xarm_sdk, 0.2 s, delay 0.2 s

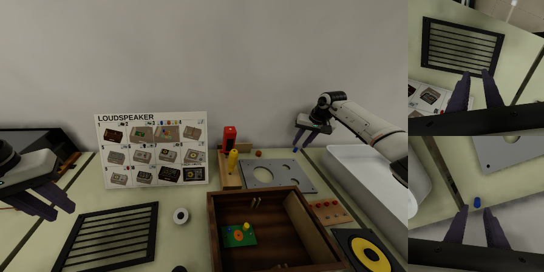R 557 -587 839, 16 -12 -98, 61 79 0, 32. L 359 299 952, 0 0 -100, -33 95 0, 24. Base. Camera 154 -17 1304, 76 -15 -63, -19 -98 0
right.set_servo_cartesian([556.7, -586.7, 838.8, -180.0, 11.5, 142.3])
right.set_gripper_position(213)
left.set_servo_cartesian([359.3, 299.4, 952.0, 179.9, 0.0, -161.0])
left.set_gripper_position(162)
base.move(0.0, 0.0, 0.0)

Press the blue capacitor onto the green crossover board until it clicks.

right.set_servo_cartesian([557.3, -585.2, 829.3, -180.5, 11.4, 141.8])
left.set_servo_cartesian([359.4, 299.5, 951.9, 179.9, 0.0, -161.0])
